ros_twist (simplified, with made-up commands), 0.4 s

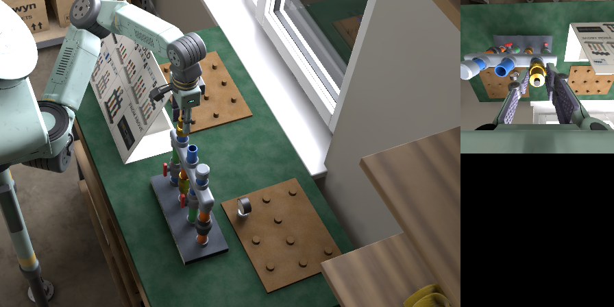R 565 -74 1084, 0 0 -100, 2 100 0, 32. Base. Camera 121 -1113 2431, 30 53 -79, 91 -40 8

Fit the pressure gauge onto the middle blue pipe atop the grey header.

twist: {linear: {x: 0.000, y: 0.000, z: 0.017}, angular: {x: 0.00, y: 0.00, z: 0.00}}
gripper: {position: 0.037}
cmd_vel: {linear: {x: 0.000, y: 0.000}, angular: {z: 0.000}}
